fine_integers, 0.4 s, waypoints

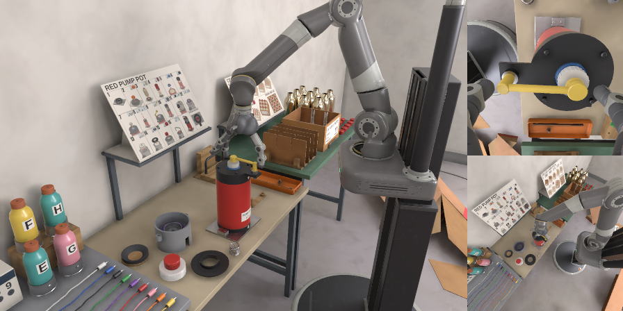R 513 39 319, 1 -1 -100, 92 -38 1, 128, tips 0 -77 176, 30 116 165, 0 74 178, -30 114 165. Base. Camera 287 1308 930, 18 -89 -42, -98 -20 -1
51313,3932,31889,26070,17392,35,12776,0,-7708,17614,3034,11551,16481,0,7397,17813,-3034,11375,16546,0,0,0

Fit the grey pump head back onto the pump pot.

54832,5866,31646,26928,15862,-18,14981,0,-8737,17619,3034,12353,15782,0,8560,17812,-3034,12383,15791,0,0,1
